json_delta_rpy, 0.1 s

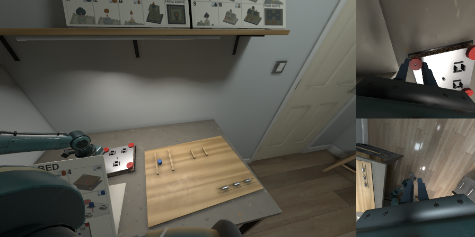R 286 -467 281, 0 -1 -100, -50 -86 1, 12. L 289 496 45, -1 0 -100, 99 15 -1, 33. Base. Camera 112 29 583, 77 27 -58, 33 -94 0

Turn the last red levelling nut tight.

{"left": {"rotation": {"roll": 0.0, "pitch": 0.0, "yaw": -0.2}, "grip": 0.40}}
